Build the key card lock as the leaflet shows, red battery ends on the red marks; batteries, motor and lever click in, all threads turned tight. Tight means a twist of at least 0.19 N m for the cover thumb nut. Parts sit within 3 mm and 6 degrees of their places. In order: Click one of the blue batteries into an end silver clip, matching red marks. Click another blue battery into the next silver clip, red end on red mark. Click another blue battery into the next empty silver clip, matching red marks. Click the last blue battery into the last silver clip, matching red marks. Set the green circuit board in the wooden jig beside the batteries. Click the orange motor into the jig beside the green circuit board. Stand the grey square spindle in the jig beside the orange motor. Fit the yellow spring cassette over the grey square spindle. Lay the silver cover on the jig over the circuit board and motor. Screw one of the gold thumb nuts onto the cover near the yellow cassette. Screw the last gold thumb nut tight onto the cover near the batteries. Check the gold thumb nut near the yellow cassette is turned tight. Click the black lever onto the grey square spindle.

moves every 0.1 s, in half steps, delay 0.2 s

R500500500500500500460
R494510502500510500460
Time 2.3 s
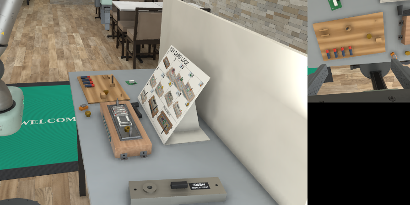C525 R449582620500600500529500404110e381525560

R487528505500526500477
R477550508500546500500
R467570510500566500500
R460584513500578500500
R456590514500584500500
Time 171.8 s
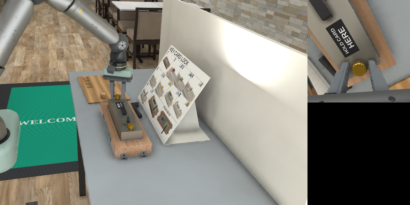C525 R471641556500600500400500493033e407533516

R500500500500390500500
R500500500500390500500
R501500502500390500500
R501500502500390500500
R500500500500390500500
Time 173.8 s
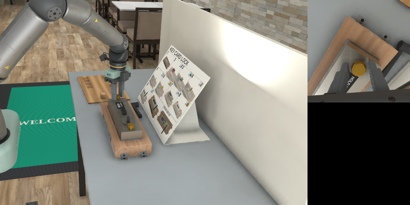C525 R471641556500600500538500593033e428541489

R500500500500464500480
R502500499500486500500
hold
R500500500
R500500500500518500500
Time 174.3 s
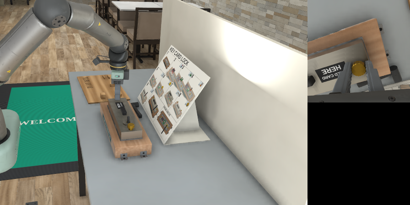C525 R471641556500600500494500600023e430543486

R500500500500562500500
R500500500500600500500
R500500500500610500500
R500500500500612500500
R500500500500612500500
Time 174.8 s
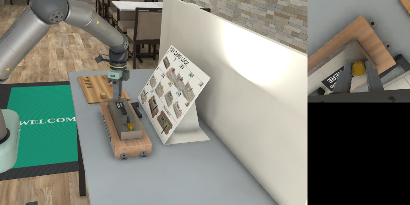C525 R471641556500600499547500588023e426539491

R501500502500612500500
R501500502500612500500
R501500502500612500500e483492523
R501500502500612500500
R501500502500612500500
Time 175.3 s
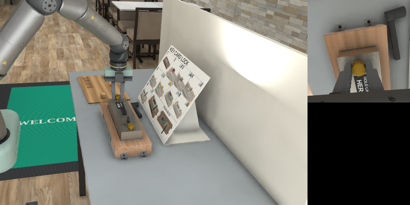C525 R471641556499600500600501500023e420536499

R501500502500612500500
R503500501500612500500
R503500501500612500500
R503500501500612500500
R503500501500612500500
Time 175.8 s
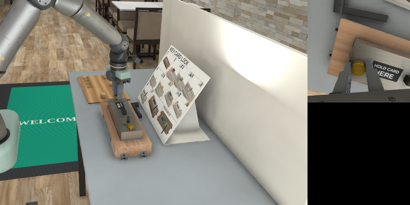C525 R471641556499600500556501417023e415534505

R502500499499612498500
R502500499499614498500
R502500499500614500500
R502500499500612500500e489500517
R502500499500612500500
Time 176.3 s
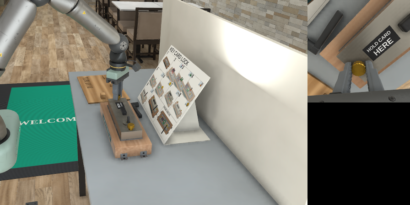C525 R471641556500600501443501418023e409533513

R502500499500612500500
R502500499498612501500
R502500499498614501500
R502500499500594500500
R502500499500550500500
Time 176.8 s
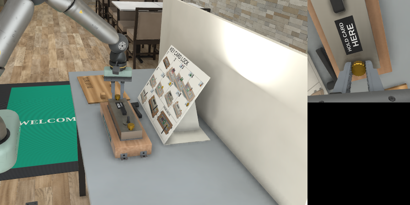C525 R471642556500600501400500501023e406533517

hold
hold
R502500499500498500510
hold
hold
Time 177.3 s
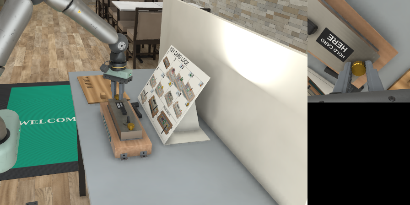C525 R471642556500600500410500544023e404533520

R497502499
R497502499500496500500
R500500500500462500500
R500500500500418500500
R500500500500396500500
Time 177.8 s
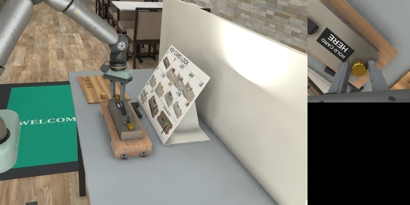C525 R471642556501600500408500539033e405533519

R500500500500390500500
R500500500500390500500
R500500500500390500500
R500500500500390500500
R501500502500390500500e520502473
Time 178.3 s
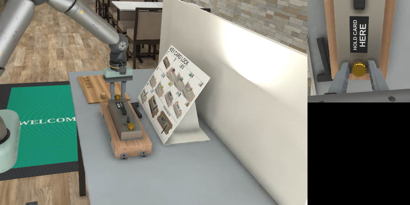C525 R471642556500600501418501443033e409533513

R501500502500390500500
R500500500500390500500
R500500500500392500500
R500500500500390500500
R500500500500390500500
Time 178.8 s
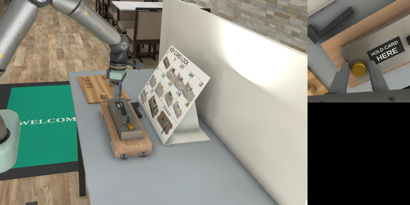C525 R471642556500600501499501400033e413533508

R500500500500392500500
R500500500500390500500
R500502500500390500500
R498500501500392500500e522510473
R498500501500390500500
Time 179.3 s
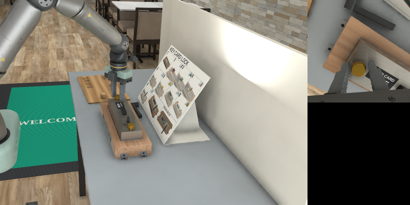C525 R471642556500600500592501460033e418535500

R499500498500390500500
R500500500500390500500
R500500500500390500500
R502502499500392500500
R499500498500392500500
